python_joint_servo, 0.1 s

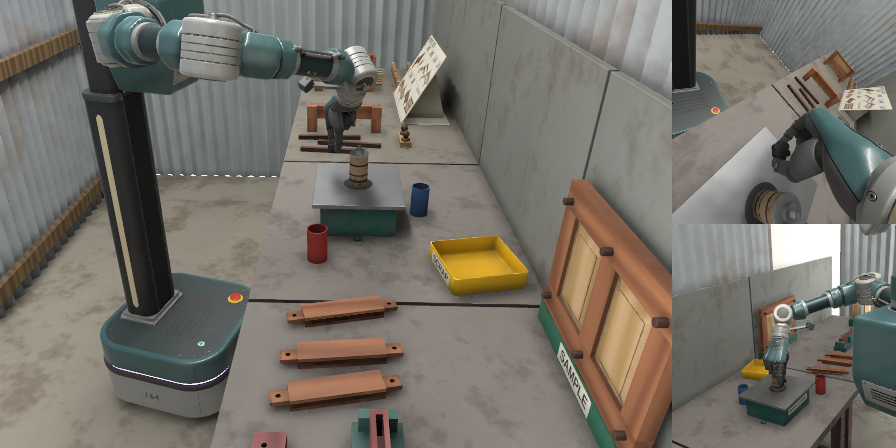R joints 97 31 -108 91 133 -63 -78, 477 5 161, 0 0 -100, -53 85 0, 12, tips 15 28 124, 15 66 126, 6 45 63, -10 43 56, -22 42 51. Torso joints 578. Base. Camera 826 -1179 634, -24 84 -48, 96 29 1
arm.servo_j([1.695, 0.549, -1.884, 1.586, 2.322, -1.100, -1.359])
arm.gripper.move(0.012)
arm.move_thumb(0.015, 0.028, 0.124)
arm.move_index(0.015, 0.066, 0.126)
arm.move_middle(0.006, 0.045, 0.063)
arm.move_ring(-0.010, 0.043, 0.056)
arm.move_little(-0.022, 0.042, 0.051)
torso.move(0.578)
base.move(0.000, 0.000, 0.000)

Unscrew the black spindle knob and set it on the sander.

arm.servo_j([1.705, 0.585, -1.943, 1.663, 2.284, -0.932, -1.204])
arm.gripper.move(0.000)
arm.move_thumb(0.016, 0.037, 0.122)
arm.move_index(0.016, 0.056, 0.123)
arm.move_ring(-0.010, 0.044, 0.056)
arm.move_little(-0.022, 0.041, 0.051)
torso.move(0.579)
